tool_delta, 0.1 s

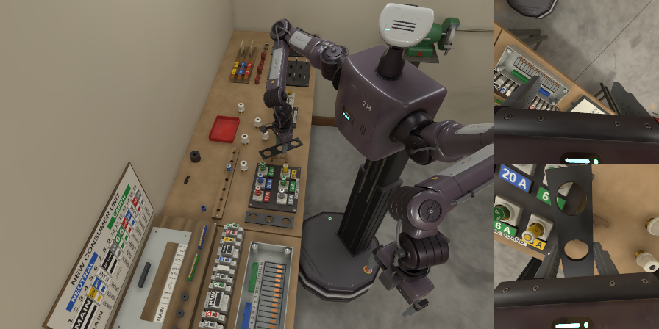R 99 1132 1028, 0 100 -1, -40 1 92, 49. L 285 778 262, 0 100 0, 43 0 -90, 110. Base. Camera 1249, -4 77 63, 100 5 0

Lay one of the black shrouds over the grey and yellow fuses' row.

R519455486499499461490 L498500501 B500500500
